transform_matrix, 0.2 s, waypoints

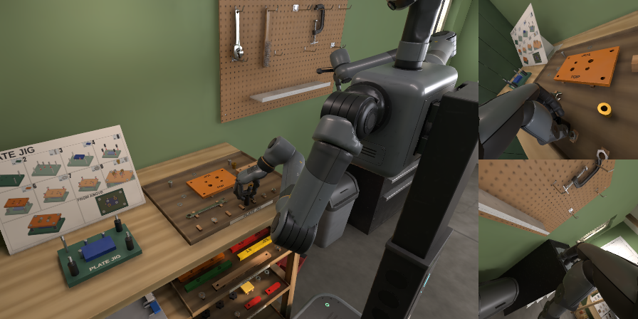R 474 -470 306, -5 -36 -93, 49 -82 29, 96, tips 17 -13 122, 29 106 123, 6 107 125, -18 107 121. L 400 206 46, 0 0 -100, -62 -79 0, 17, tips 17 -29 124, 25 -63 125, 6 -62 125, -13 -40 67. Base. Camera -226 828 687, 64 -59 -49, -67 -74 1
right matrix: 0.869 0.492 -0.051 0.474 0.444 -0.820 -0.361 -0.470 -0.220 0.291 -0.931 0.306; gripper: 0.096; thumb: 0.017 -0.013 0.122; index: 0.029 0.106 0.123; middle: 0.006 0.107 0.125; ring: -0.018 0.107 0.121
left matrix: 0.788 -0.616 -0.001 0.400 -0.616 -0.788 -0.001 0.206 0.000 0.002 -1.000 0.046; gripper: 0.017; thumb: 0.017 -0.029 0.124; index: 0.025 -0.063 0.125; middle: 0.006 -0.062 0.125; ring: -0.013 -0.040 0.067
base: 0.000 0.000 0.000

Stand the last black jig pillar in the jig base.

right matrix: 0.869 0.492 -0.054 0.474 0.443 -0.820 -0.363 -0.469 -0.223 0.292 -0.930 0.306; index: 0.029 0.106 0.124
left matrix: 0.793 -0.609 0.001 0.400 -0.609 -0.793 0.007 0.206 -0.003 -0.006 -1.000 0.046; gripper: 0.009; thumb: 0.017 -0.032 0.124; index: 0.024 -0.058 0.125; middle: 0.006 -0.058 0.125
